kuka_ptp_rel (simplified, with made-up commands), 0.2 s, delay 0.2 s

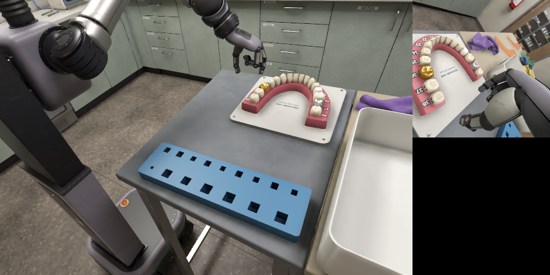R joints 117 -10 -86 120 91 -48 -43, 302 -511 163, 0 1 -100, 26 -97 -1, 32, tips 13 8 105, 12 70 106, 5 37 62, -9 34 55. Torso joints 774. Base. Camera -245 -760 477, 58 46 -67, 52 -84 -13

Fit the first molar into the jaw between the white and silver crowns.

PTP_REL {A1 0.20, A2 -1.07, A3 -0.10, A4 1.66, A5 0.33, A6 -0.06, A7 -0.78}
